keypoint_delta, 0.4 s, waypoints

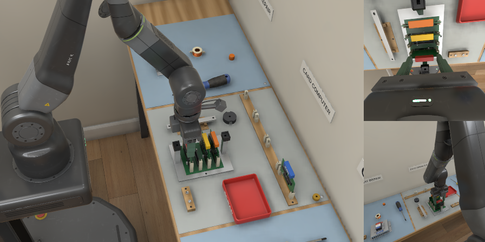R 18 1031 768, 1 100 0, 24 0 -97, 64. Base. Camera 1121, 0 77 63, 100 0 0

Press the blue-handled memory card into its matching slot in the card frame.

R520465490505500500505500500 B500500500
